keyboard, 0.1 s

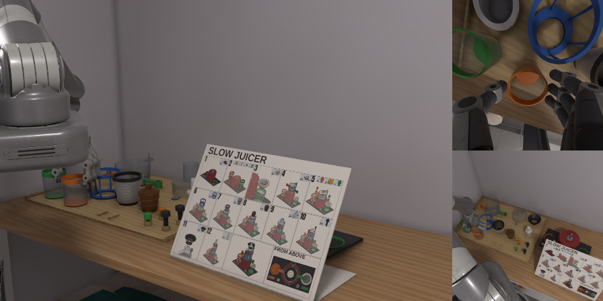R -491 496 1817, 0 100 0, 96 0 -27, 80, tips 0 -53 176, 30 51 178, 0 51 178, -30 50 178. Base. Camera 595, 0 22 97, 100 2 0

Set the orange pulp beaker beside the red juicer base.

> x15 thumb 0 2 0 index 0 -3 0 middle 0 -4 0 ring 0 -4 0
